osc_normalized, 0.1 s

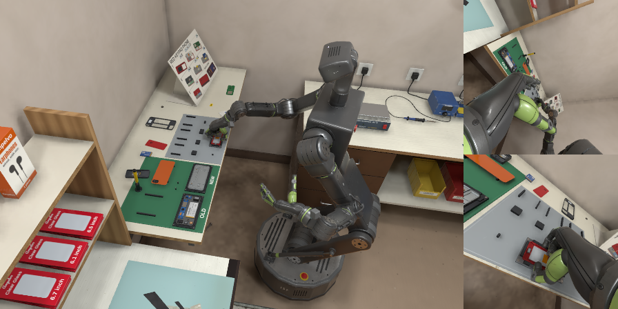R 548 -8 10, -1 8 -100, 97 24 1, 22, tips 17 21 107, 17 72 108, 6 44 73, -10 41 63, -22 40 56. L 118 347 266, 57 -77 28, -81 -49 32, 96, tips 15 12 123, 21 -106 124, 4 -106 125, -13 -107 122, -28 -104 102. Base. Camera -53 1158 1193, 29 -65 -70, -91 -42 2

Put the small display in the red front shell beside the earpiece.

[-0.007, -0.007, 0.016, -0.027, 0.049, 0.000, 0.76, 0.000, 0.068, -0.006, 0.007, -0.063, 0.001, 0.000, 0.000, 0.008, 0.000, -0.008, 0.015, 0.005, 0.001, 0.013, 0.000, 0.000, 0.000, 0.000, 0.000, 0.000, -1.00, 0.000, 0.000, 0.000, 0.000, 0.000, 0.000, 0.000, 0.000, 0.000, 0.000, 0.000, 0.000, 0.000, 0.000, 0.000, 0.000, 0.000, 0.000]
